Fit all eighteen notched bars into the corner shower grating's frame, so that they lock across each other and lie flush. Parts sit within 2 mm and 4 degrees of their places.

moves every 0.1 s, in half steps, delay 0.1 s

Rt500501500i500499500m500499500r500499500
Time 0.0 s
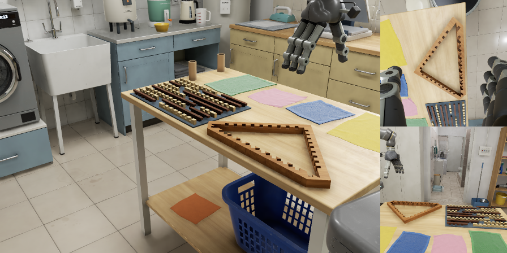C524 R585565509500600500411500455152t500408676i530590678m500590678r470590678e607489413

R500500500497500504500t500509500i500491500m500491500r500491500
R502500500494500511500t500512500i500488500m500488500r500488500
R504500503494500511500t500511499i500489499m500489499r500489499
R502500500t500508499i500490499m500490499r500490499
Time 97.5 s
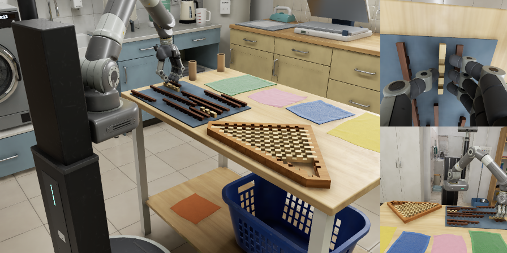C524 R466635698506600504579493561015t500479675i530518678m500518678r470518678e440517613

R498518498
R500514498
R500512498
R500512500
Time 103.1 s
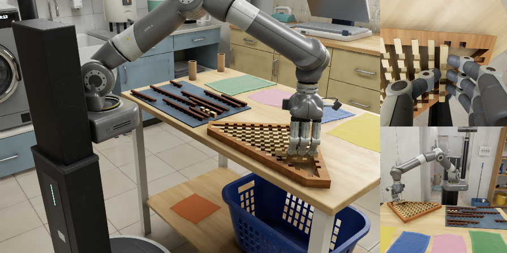C524 R578633502498600492487491401008t500483675i530514678m500514678r470515677e497529550

hold
R500498500
hold
R500500500
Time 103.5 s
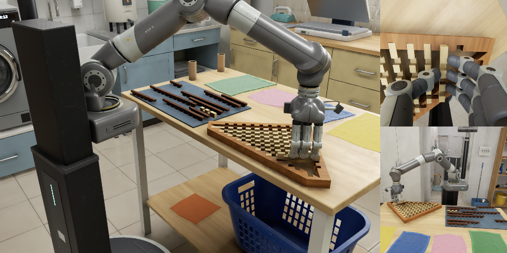C524 R579634502499600491487491401008t500483675i530514678m500514678r470515677e497529550

R498504500502502502500
R496506499503502505500
R496506497501500504500
R498504498501500504500
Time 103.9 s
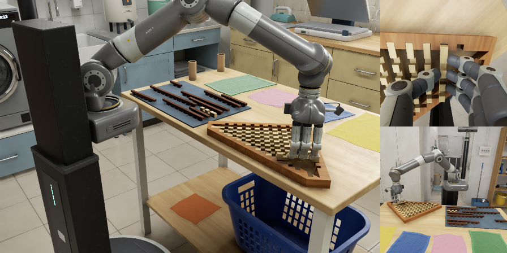C524 R578635502496600493487492401008t500483675i530514678m500514678r470515677e498531549

R500502502
R501502504
R503502505
R504502501499502496500
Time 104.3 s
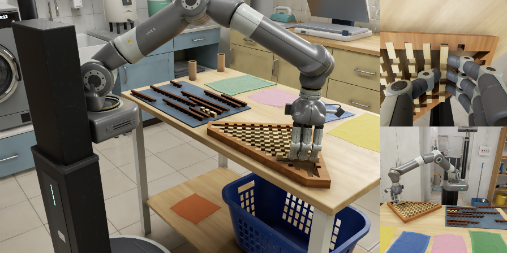C524 R578635502495600493486492401008t500483675i530514678m500514678r470514677e499532549

R502502498
R500502498501498496500
hold
R498504498498498498500
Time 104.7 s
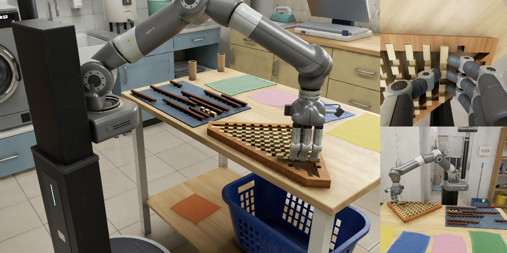C524 R579636502498600493486493401008t500483675i530514678m500514678r470514677e498531549

R498504500
R498502502500502498500
R498502500
hold
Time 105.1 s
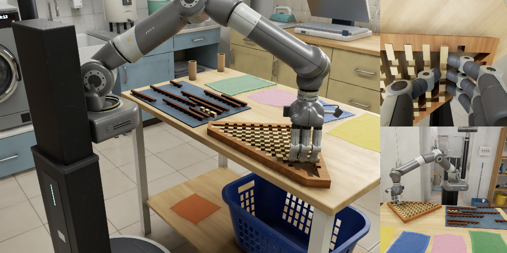C524 R578637502499600493486493401008t500483675i530514678m500514678r470514677e498530549

hold
Rt500510496i500495499m500494498r500495498
Rt500503499i500498500m500498500r500498500
Rt500499500i500501500m500501500r500501500
Rt500498500i500502500m500502500r500502500
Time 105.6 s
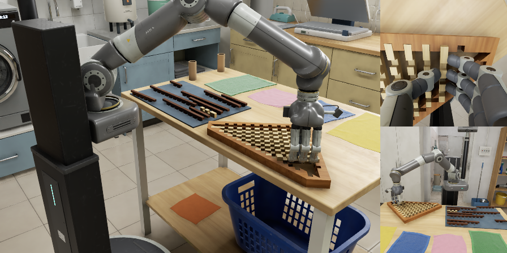C524 R578637502499600493486493401008t500483675i530515678m500515678r470515678e498530549

Rt500497500i500503500m500503500r500503500
Rt500497500i500503500m500503500r500503500
Ri500503500m500503500
Ri500503500m500503500r500502500
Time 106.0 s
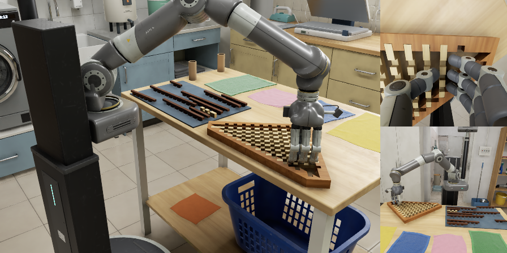C524 R578637502499600493486493401016t500479676i530518678m500518678r470518678e498530549

Rt500499500r500502500
Rt500499500
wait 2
R500496502
R497480508
R489466519500502500500
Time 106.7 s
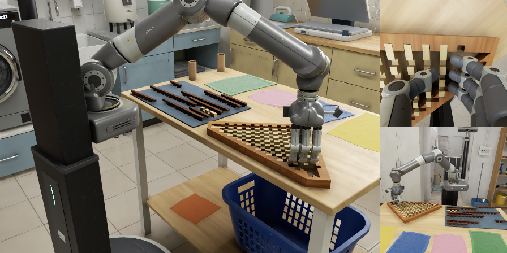C524 R578636502499600493486493401019t500478676i530520678m500520678r470520678e497529550

R471464546500506500500
R454474574500510500500m500499500
R441486596500516500500t500503499i500498499m500498499r500499500
R435494608500520502500t500502500i500498500m500498500r500498500
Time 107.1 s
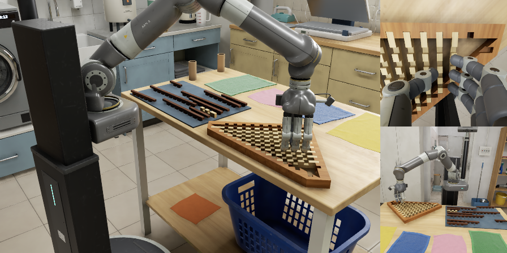C524 R571629514499600493480493402019t500478676i530520678m500520678r470520678e488519560

R433498611500522502500t500503499m500498499r500499499
R433500611500524502500t500506498i500497499m500497499r500497499
R431500609500524502500t500499500i500501500m500501500r500501500
R433500611500524502500t500501500i500499500m500499500r500500501
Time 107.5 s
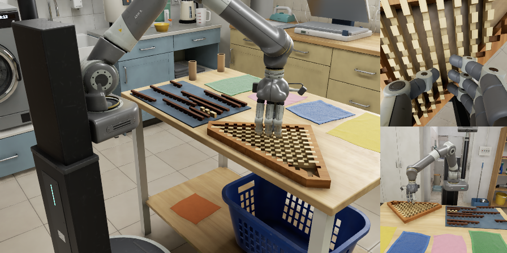C524 R556629539498600493463493407012t500482675i530518678m500517677r470518677e474510573

R433500611502526502500t500503500i500498500m500498500r500499500
R433500611502526502500t500504499r500498500
R433500609500526502500t500498501i500501500m500501500r500499500
R433500611500526502500m500502501r500500501
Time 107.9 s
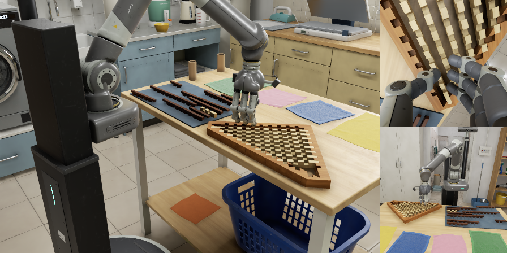C524 R540629563497600494445493417009t500484674i530516678m500516677r470517677e459505583

R433500609500526502500e444486526
R433502609500524502500e444488524
R433500609502522500500
R433502609502520500500
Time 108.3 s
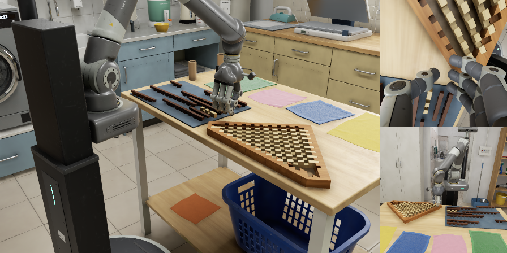C524 R527629585496600494432493427014t500480676i530518678m500518678r470518678e450503588

R436508602500518502500
R444516589500516502500
R462526563502510502500
R479530535
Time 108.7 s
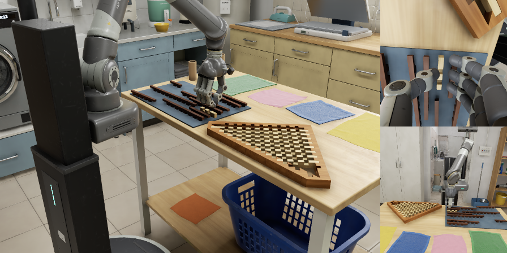C524 R512631609495600495421493439015t500480676i530518678m500518678r470518678e438504596

R492520515502500500500
hold
hold
hold
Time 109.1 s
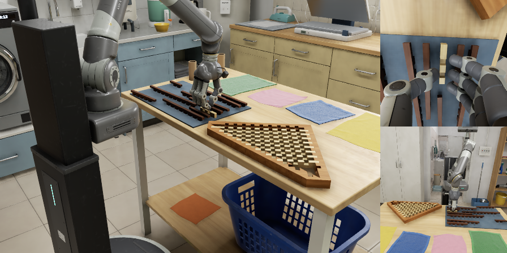C524 R510635612495600496421493439015t500480676i530518678m500518678r470518678e438505597

R500510500
R498518500
R498516498
R500512498
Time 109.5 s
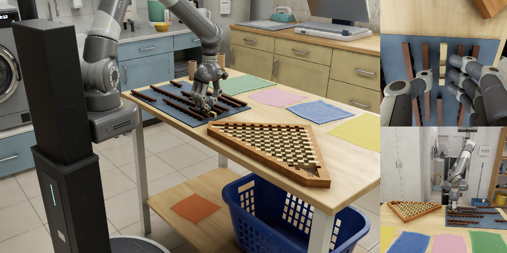C524 R510637612494600496421493439015t500480676i530518678m500518678r470518678e439506599

R500512500
R500512500
R500510500
R502508500t500504500i500496500m500495500r500495500
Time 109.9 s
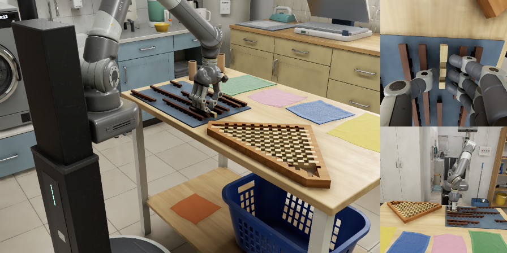C524 R510640612494600496421493439015t500480676i530518678m500518678r470518678e440507600

R502506500t500505500r500494500
Ri500496500m500494500r500494500
R500500500500502500500t500501500i500499500m500499499r500498499
Rt500506497i500497499m500497498r500497498
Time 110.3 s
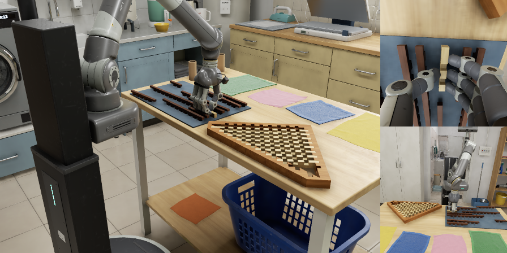C524 R510641612495600496421493439010t500482676i530516678m500515679r470514679e441507600

Rt500511495i500495498m500494497r500495497
Rt500515493i500493497m500492497r500493497
hold
Ri500493497
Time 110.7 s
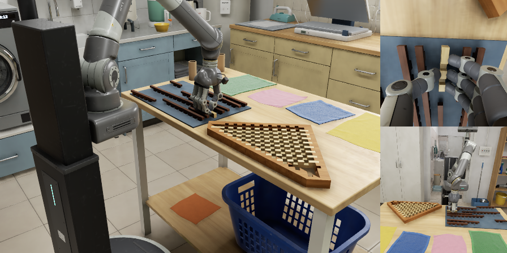C524 R510641612494600496421493440008t500483675i530516678m500515678r470514678e441507600

Rr500492497
hold
R500496500
R500482500
R500464498
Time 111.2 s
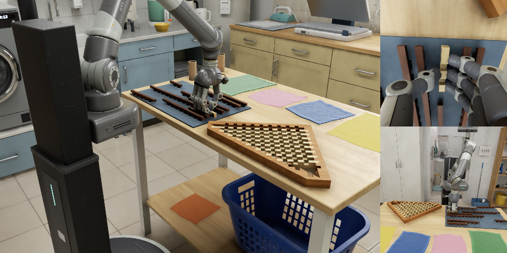C524 R510640612494600496421493440008t500483675i530515678m500515678r470514678e440507600

R506454487500498500500
R514454472500496500500
R533466444500492500500
R549480414500488502500
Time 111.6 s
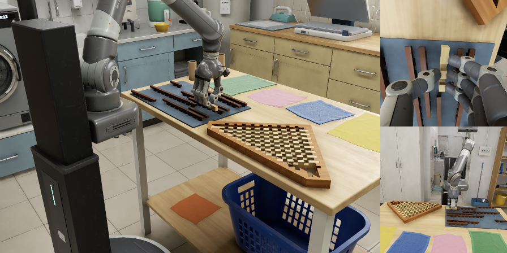C524 R512631608495600496422494438008t500483675i530515678m500515678r470514678e439502593

R560492396500484502500
R565498388500480500500
R566498385498478500500
R564500384498478500500
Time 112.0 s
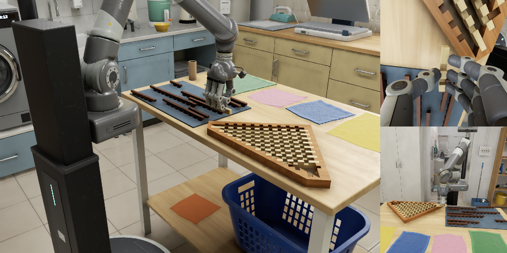C524 R526629584495600495431493428008t500483675i530515678m500515678r470514678e451503587

R566500387498476500500
R566500387498474500500
R564500384498474500500
R564500386500474498500
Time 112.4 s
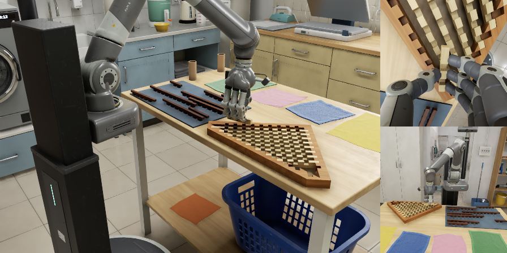C524 R541629559495600493447492416008t500483675i530515678m500515678r470514678e465507580

R566498387500474498500
R566498387498476498500
R566500387498476498500
R564500384500476498500
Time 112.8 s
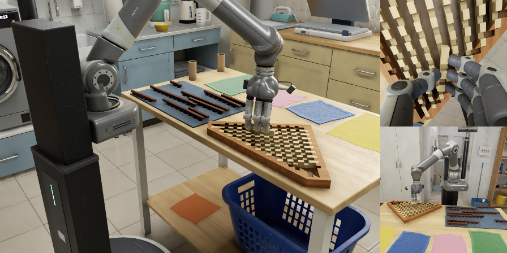C524 R555629533496600492464492407008t500483675i530515678m500515678r470514678e479513569

R564500384500478498500
R564500386498480498500
R560504396498482498500
R555510405500484498500
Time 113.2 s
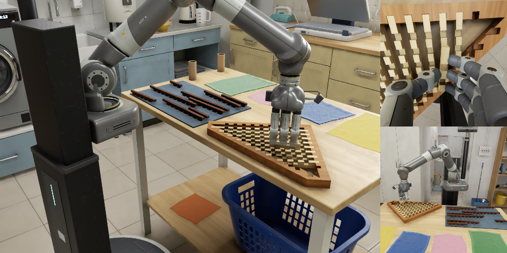C524 R570629507498600492480491402008t500483675i530515678m500515678r470514678e492523554

R541520431500490498500
R524526461498496498500
R510516487498498498500
R502502498
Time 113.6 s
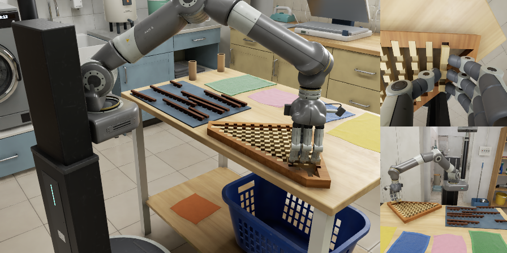C524 R577634494498600492487492401008t500483675i530515678m500515678r470514678e498531546

hold
hold
hold
hold
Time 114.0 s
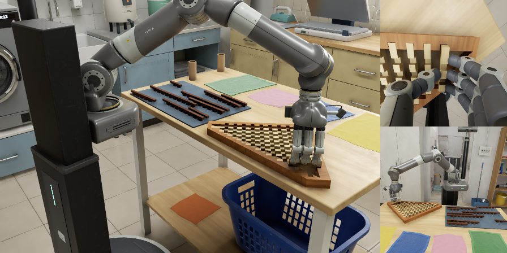C524 R577634494499600492487492401008t500483675i530515678m500515678r470514678e498531546

R498504500499498504500
R498508500499494506500
R500508498499496506500
R500504500499498506500
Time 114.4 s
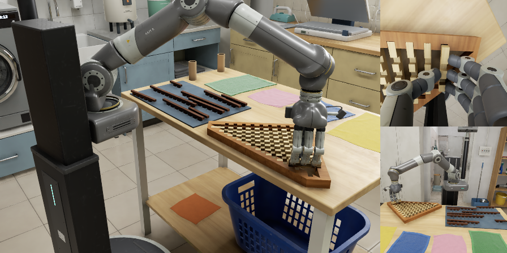C524 R577635494496600491490491401008t500483675i530515678m500515678r470514678e499533546

R500502502
R501502504
R502502502500502498500
R502504500501502496500t500513495i500492497r500493498
